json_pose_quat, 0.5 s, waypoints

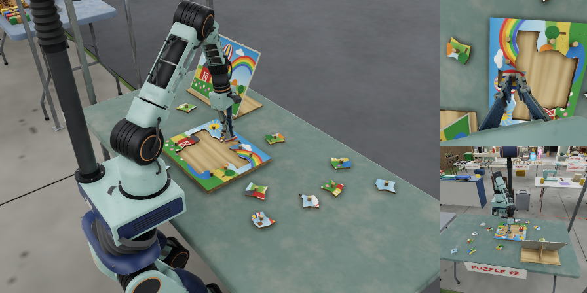R 484 207 85, 4 -12 -99, -94 -33 0, 12. Base. Camera -312 -888 1019, 46 66 -59, 81 -59 -3
{"arm": {"position": [0.484, 0.207, 0.085], "rotation": [0.037, 0.814, -0.577, 0.053], "gripper": 0.012}, "base": [0.000, 0.000, 0.000]}

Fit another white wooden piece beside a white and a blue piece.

{"arm": {"position": [0.503, 0.228, 0.060], "rotation": [0.037, 0.856, -0.512, 0.061], "gripper": 0.001}}
